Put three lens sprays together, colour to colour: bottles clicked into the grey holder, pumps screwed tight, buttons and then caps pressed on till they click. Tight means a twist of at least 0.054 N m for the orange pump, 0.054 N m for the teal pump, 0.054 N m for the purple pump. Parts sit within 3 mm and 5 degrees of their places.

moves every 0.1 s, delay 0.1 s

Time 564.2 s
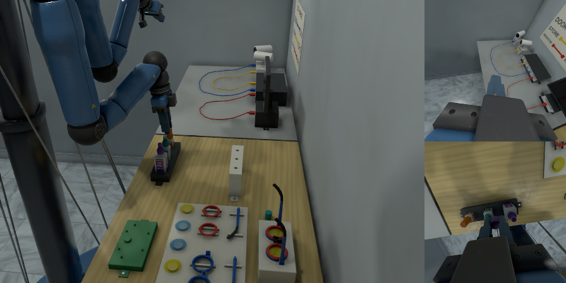C530 R460651531510599499489500401019e416616465 L447589672537558573589500455000e401615582

R488500476
R493506486
R497506494
R499504499
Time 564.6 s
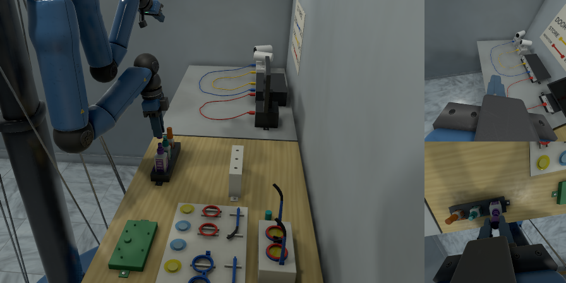C530 R456652523510599498489499401019e412615458 L447589672537558573589500455000e401615582

hold
hold
R500500500
hold
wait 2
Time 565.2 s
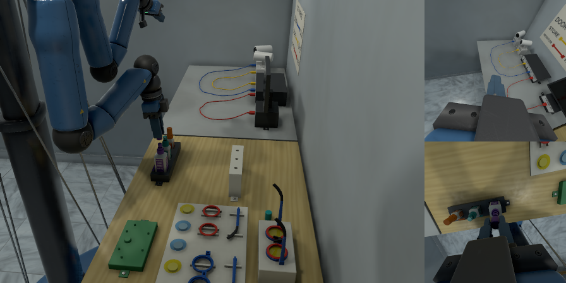C530 R456652524510599498489499401019e412615458 L447589672537558573589500455000e401615582

R500509500
R500518500
R500519500
R500516500
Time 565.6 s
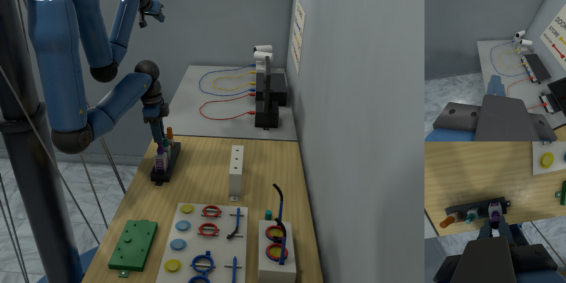C530 R456658524510599498488499401019e411615457 L447589672537558573589500455000e401615582

R500513499
R500510499
R500506500
R500503500
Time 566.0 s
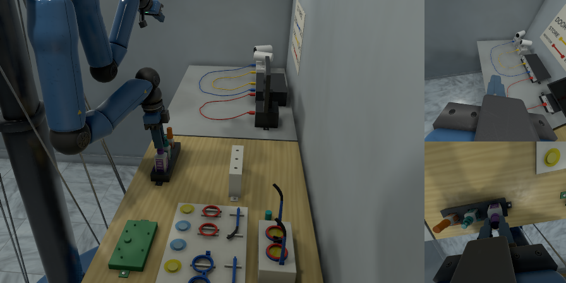C530 R456662524510599498488499401019e411615456 L447589672537558573589500455000e401615582

hold
hold
R500503500500500500510
R500503500500500500508
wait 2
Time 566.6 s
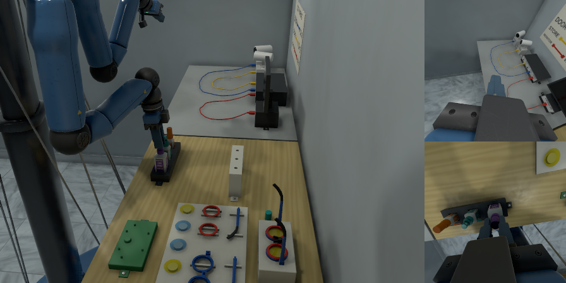C530 R456662524510599498488499401025e411615456 L447589672537558573589500455000e401615582

R500496500501500502500
R499490500501500505500
R499487500501500506500
R500488500500500506500
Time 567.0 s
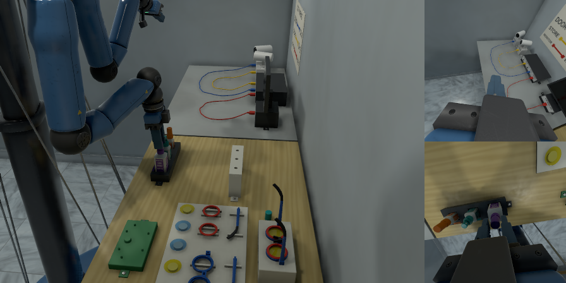C530 R456661524507600499488500401027e411615457 L447589672537558573589500455000e401615582

R500491500500499505500
R500496500
hold
hold
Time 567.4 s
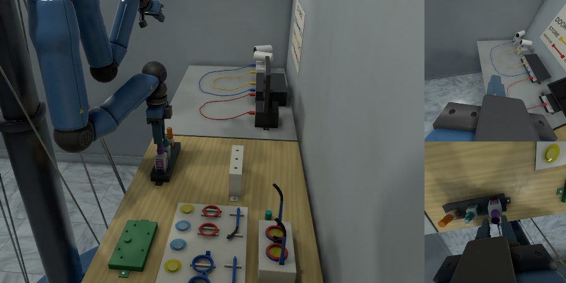C530 R456657524500600500489500401027e412616459 L447589672537558573589500455000e401615582

R500500500500500500473
hold
hold
hold
hold
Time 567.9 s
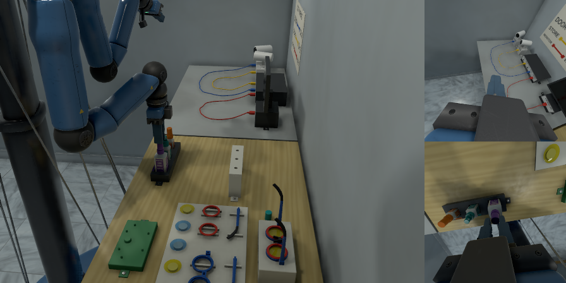C530 R456658524500600500489500401004e412616460 L447589672537558573589500455000e401615582

hold
R499503499
R499508499
R500511500
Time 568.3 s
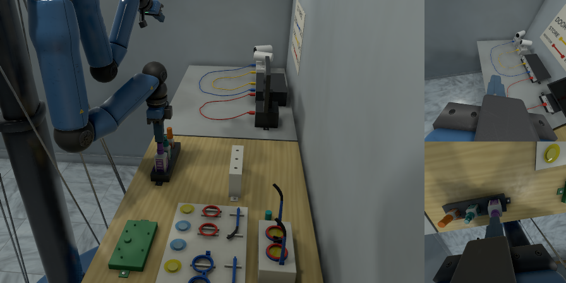C530 R456658524500600500489500401000e412615459 L447589672537558573589500455000e401615582

R500514500
R500515500
hold
hold
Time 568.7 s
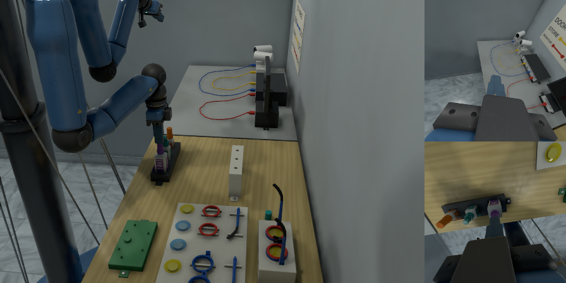C530 R456659524501600500489500401000e412615459 L446589671537558573589500455000e401615582

hold
hold
R500510500
R501505500
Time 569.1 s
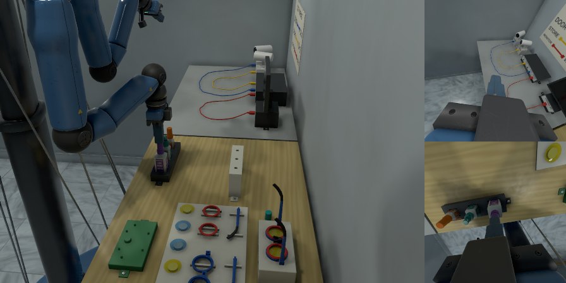C530 R456659524500600500489500401000e412616459 L447589672537558573589500455000e401615582

R501501500
R501498500500501500540
R501497500500501499540
R500498500500500500540
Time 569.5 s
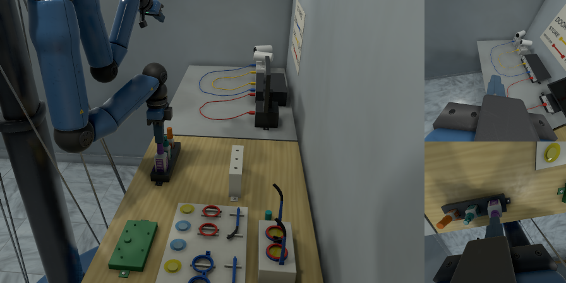C530 R456658524500600499489499401000e412616459 L447589672537558573589500455000e401615582

R499499500500500500540
R500500500500500500540
R500500500500500500540 L500500500
R500500500500500500531
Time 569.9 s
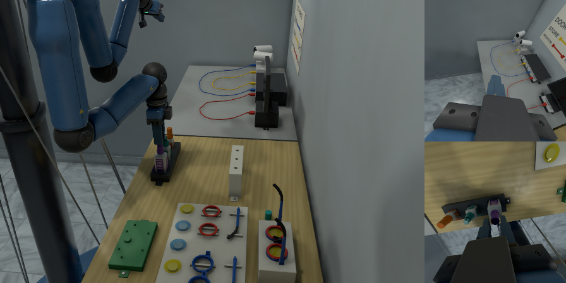C530 R456658524500600499489499401038e412616460 L447589672537558573589500455000e401615582

hold
hold
hold
R500501500
R500508500
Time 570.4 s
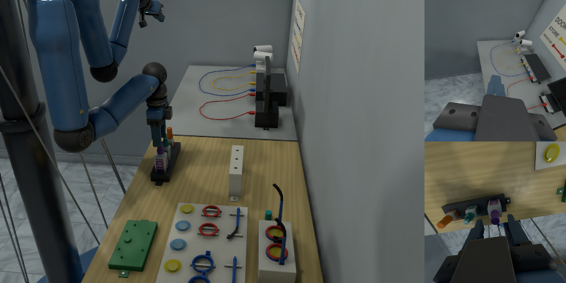C530 R456658524500600499489499401054e412616459 L447589672537558573589500455000e401615582

R500517500500501500500
R500526500
R500530500501501500500
R500528500501501500500
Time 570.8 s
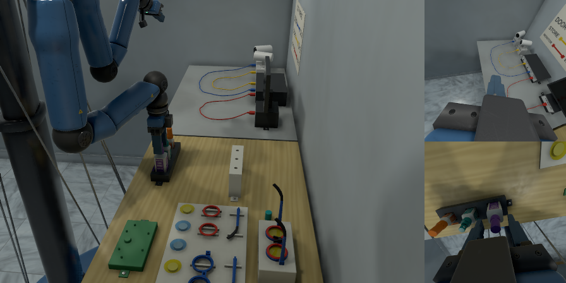C530 R456669524500600499487499401054e411615458 L447589672537558573589500455000e401615582

R500522500500501500500
R500516500
R500511500
R500505500
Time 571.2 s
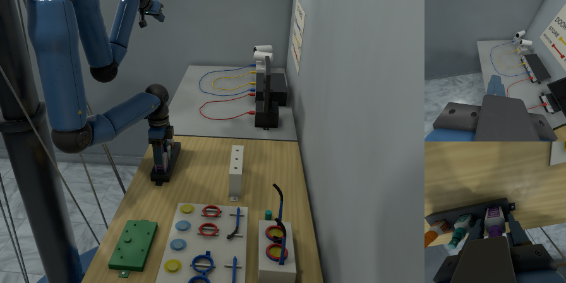C530 R456677524500600499486499401054e411615458 L447589672537558573589500455000e401615582

hold
hold
R500500500500500500477
hold
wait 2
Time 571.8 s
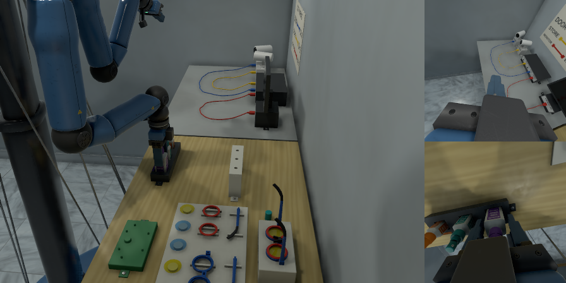C530 R456677524500600499486499401054e411615458 L447589672537558573589500455000e401615582

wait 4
R500498500500499500490
R500497500500498500500
hold
hold
R500501500
R500506500
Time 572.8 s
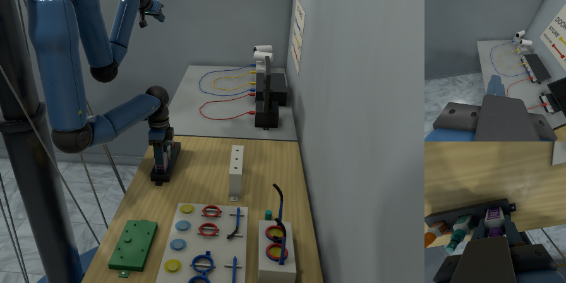C530 R456677524500600499487499401039e411615458 L447589672537558573589500455000e401615582

R500510500
R500514500
hold
R500514499500498500500
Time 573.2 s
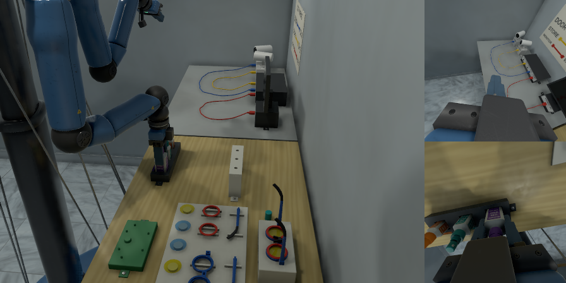C530 R456677524500600500487499401039e411615459 L446589671537558573589500455000e401614582

hold
hold
R500508499500498500515
R500503499
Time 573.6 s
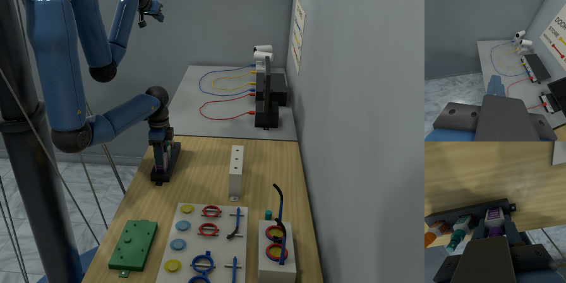C530 R456677524500600500487500401039e411615459 L447589672537558573589500455000e401615582

R500502500
hold
R499501499500498500500
hold
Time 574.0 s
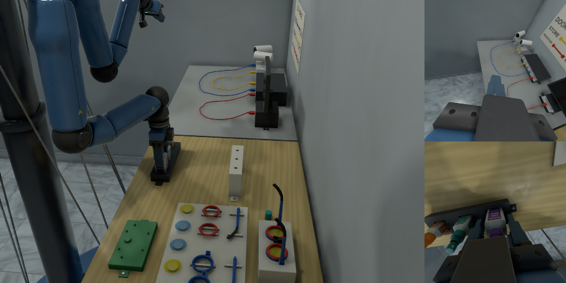C530 R456678524500600500488500401054e411616458 L447589672537558573589500455000e401615582

hold
R500500500
hold
hold
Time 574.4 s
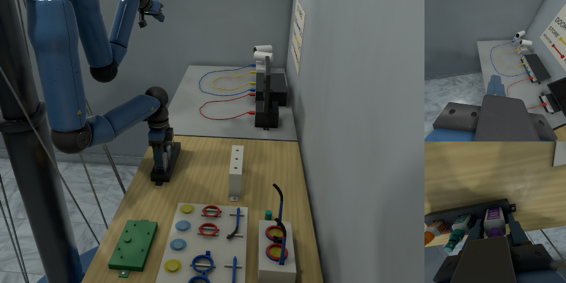C530 R456678524500600500489500401054e411615458 L447589672537558573589500455000e401615582

hold
R500489500500500500483
R500477500
R500467500
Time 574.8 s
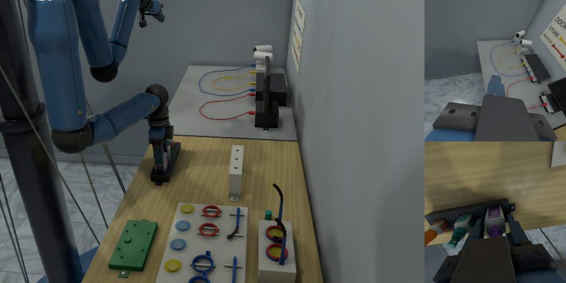C530 R456673524500600500489500401054e411615458 L447589672537558573589500455000e401615582

R500460499
R504462497
R510469494
R519478488
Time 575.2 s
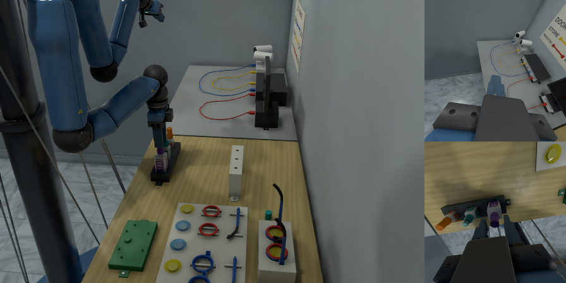C530 R458657522500600500489500401037e412616460 L447589672537558573589500455000e401615582

R527486481
R536495475
R543501472
R545506470
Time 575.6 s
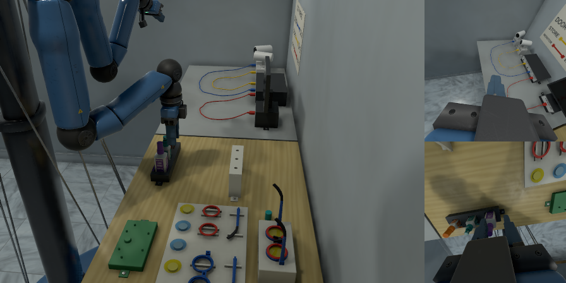C530 R473653512499600500489500401037e414616463 L447589672537558573589500455000e401615582

R545509470
R545510470
R545510470
R545511469
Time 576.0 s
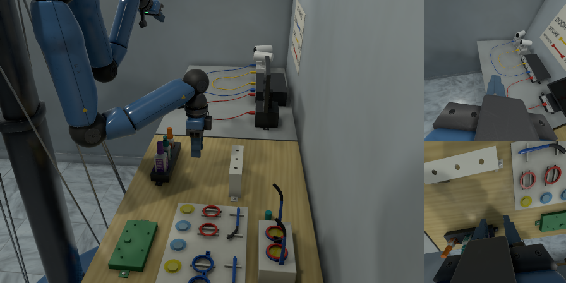C530 R490657500499600500489500401037e419616466 L447589672537558573589500455000e401615582

R545511469
R545511470
R545511470
R545511470
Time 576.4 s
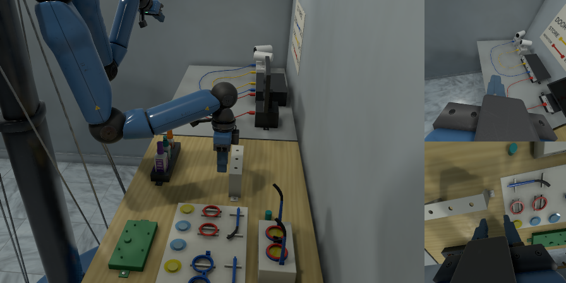C530 R510661487499600500489500401037e432614468 L447589672537558573589500455000e401615582

R545511471
R545514471
R543517472
R538521475
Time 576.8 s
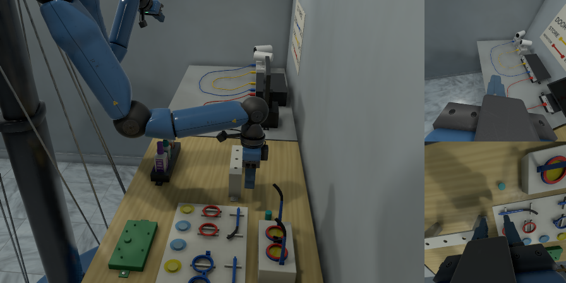C530 R532668472499600500489500401037e453607467 L447589672537558573589500455000e401615582

R531524480
R520524487
R511522493
R504515498
